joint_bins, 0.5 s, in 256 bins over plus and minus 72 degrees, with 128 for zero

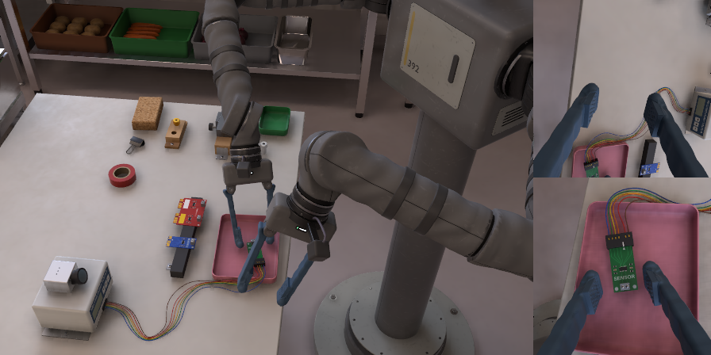R joints 92 32 -114 104 -109 37 -2, 539 13 25, 22 55 -81, 93 -36 0, 46. L joints 82 45 -70 101 -149 107 74, 644 234 188, 46 -1 -89, 74 -56 38, 52. Camera 932 726 973, -37 -62 -69, -86 51 0

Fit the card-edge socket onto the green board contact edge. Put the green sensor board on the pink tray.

136 134 130 135 134 134 124 95 128 128 128 128 128 128 128 107
